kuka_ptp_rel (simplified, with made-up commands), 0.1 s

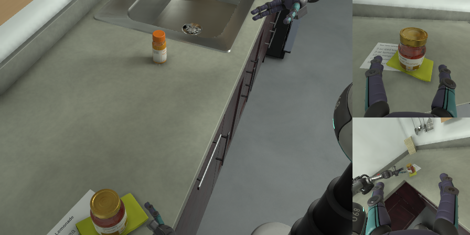R joints 148 92 49 132 -46 -30 78, 303 -157 291, 51 84 -19, 75 -55 -36, 83, tips 0 -50 96, 8 49 97, -8 49 97. L joints 18 75 144 106 -163 -16 148, 424 312 81, 91 -19 -36, -20 -98 0, 83, tips 0 50 96, 8 -50 97, -8 -50 97. Torso joints 400. Camera 246 535 718, 25 -61 -76, -92 -38 0

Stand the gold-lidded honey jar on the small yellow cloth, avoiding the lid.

R: PTP_REL {A1 0.03, A2 0.10, A3 0.08, A4 0.13, A5 -0.19, A6 -0.05, A7 0.23}
L: PTP_REL {A1 -0.26, A2 0.11, A3 0.20, A4 0.10, A5 -0.27, A6 0.04, A7 0.31}
